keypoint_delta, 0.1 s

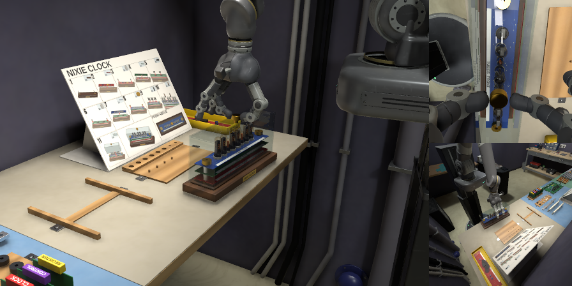R 66 374 1140, -1 100 1, -83 -1 56, 26, tips 0 -27 158, 30 95 176, 0 22 161, -30 95 176. Base. Camera 541, 1 36 93, 100 -3 0

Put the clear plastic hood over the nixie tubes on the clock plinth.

R500500500510500493491499507t500495500i500522487m500507499r500521488 B500500500
